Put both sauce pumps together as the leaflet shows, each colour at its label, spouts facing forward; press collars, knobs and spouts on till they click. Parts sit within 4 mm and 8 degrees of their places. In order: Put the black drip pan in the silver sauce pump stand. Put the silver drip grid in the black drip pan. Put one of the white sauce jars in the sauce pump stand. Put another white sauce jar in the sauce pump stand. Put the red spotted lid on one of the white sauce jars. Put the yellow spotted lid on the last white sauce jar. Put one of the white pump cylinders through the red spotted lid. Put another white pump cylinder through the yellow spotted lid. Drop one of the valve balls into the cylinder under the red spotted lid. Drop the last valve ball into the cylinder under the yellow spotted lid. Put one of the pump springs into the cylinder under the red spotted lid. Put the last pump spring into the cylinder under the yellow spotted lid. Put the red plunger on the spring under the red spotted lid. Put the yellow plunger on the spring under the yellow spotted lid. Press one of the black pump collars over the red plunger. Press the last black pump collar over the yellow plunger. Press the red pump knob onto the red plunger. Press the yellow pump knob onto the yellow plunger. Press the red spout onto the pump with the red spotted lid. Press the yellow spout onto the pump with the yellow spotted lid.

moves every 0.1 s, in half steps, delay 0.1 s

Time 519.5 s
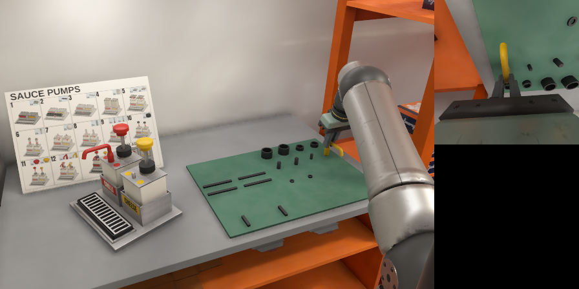C528 R591649524489595528407500463010e572564426

R497460497
R485460486500504500500e474462487
R469460469500508500500
R451462450498514499500
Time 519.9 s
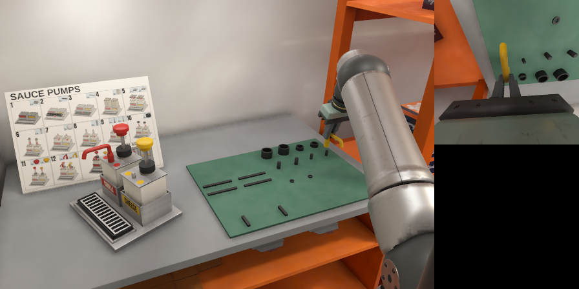C528 R588640521489595528406499465010e569558423

R440466436498518499500
R430470430498518499500
R428474429498520499500
R427478431498520499500
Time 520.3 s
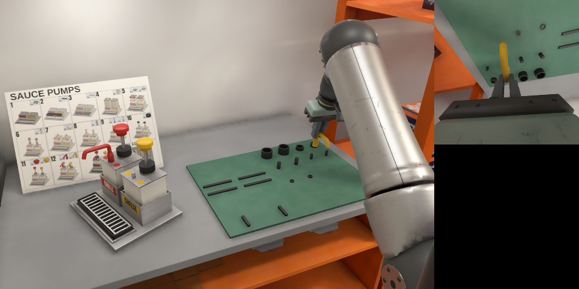C528 R574633507493595529403500478010e556540413

R425480430498520499500
R427482431498520499500
R425482432498520499500e436466437
R424484434498520499500
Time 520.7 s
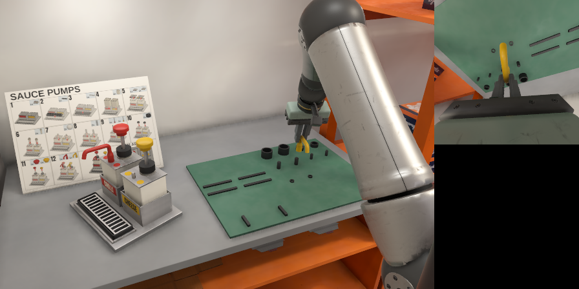C528 R558628492498596529400500493010e543528399

R422484434498520499500
R424484434498520499500
R422484434498520499500
R420486435498520499500
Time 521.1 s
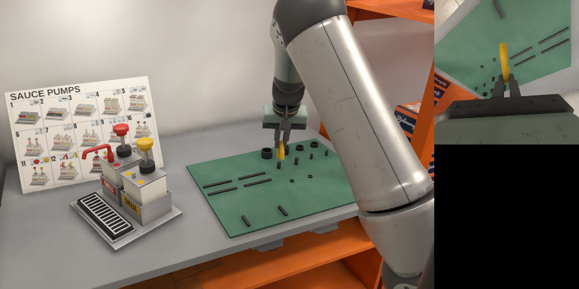C528 R540625477502596529400500509010e531522385

R420486435498520499500
R420488437498520499500e447498434
R419488439498520499500e447502434
R417488440498520499500e453506436
